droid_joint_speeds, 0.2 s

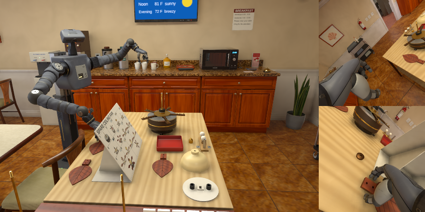R joints 39 64 -56 84 71 -38 -1, 567 -399 775, 1 0 -100, 95 30 1, 50, tips 15 14 124, 24 79 125, 6 79 126, -10 40 66, -21 38 59. L joints 104 77 -72 112 78 -79 35, 519 372 1177, 17 0 -98, -98 -1 -17, 37, tips 15 -11 124, 15 -82 125, 7 -43 74, -10 -40 66, -22 -39 60. Torso joints 674. Base. Camera 1395 -1477 1437, -35 88 -32, 93 36 -1

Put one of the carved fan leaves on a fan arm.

[0.00, 0.00, 0.00, 0.00, 0.00, 0.00, 0.00, 0.58, 0.000, 0.026, 0.000, 0.000, -0.022, -0.003, 0.005, -0.025, 0.000, 0.000, 0.000, 0.000, 0.000, 0.000, 0.000, 0.00, 0.00, 0.00, 0.00, 0.00, 0.00, 0.00, 0.61, 0.000, 0.000, 0.000, 0.000, 0.000, 0.000, 0.000, 0.000, 0.000, 0.000, 0.000, 0.000, 0.000, 0.000, 0.000, 0.000, 0.000, 0.000, 0.00]
